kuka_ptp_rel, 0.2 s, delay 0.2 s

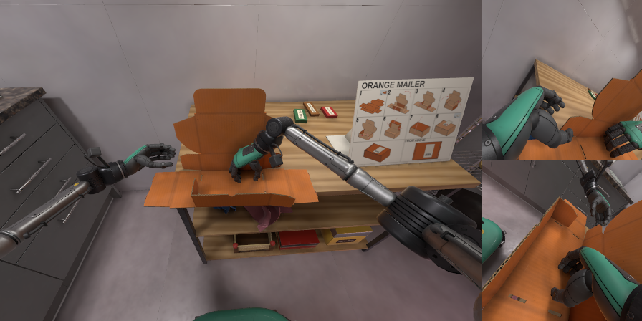R joints 57 27 -54 81 73 -75 -45, 527 -59 801, -1 -12 -99, 11 99 -12, 40, tips 15 19 124, 21 74 125, 4 74 125, -13 75 121, -28 77 109. L joints 41 47 -47 66 -26 40 154, 603 204 843, 3 -97 -24, -100 -2 -4, 46, tips 15 -16 124, 21 -77 125, 4 -77 125, -12 -77 121, -28 -80 109. Torso joints 233. Base. Head -4 38. Camera 144 -6 1286, 69 -5 -72, -7 -100 1

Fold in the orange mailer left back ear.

R: PTP_REL {A1 -0.01, A2 0.03, A3 -0.02, A4 0.18, A5 -0.06, A6 -0.01, A7 0.14}
R: GRIP(42.5)
L: PTP_REL {A1 2.78, A2 -4.23, A3 -1.36, A4 -3.65, A5 -1.07, A6 -1.07, A7 0.19}
L: GRIP(45.8)
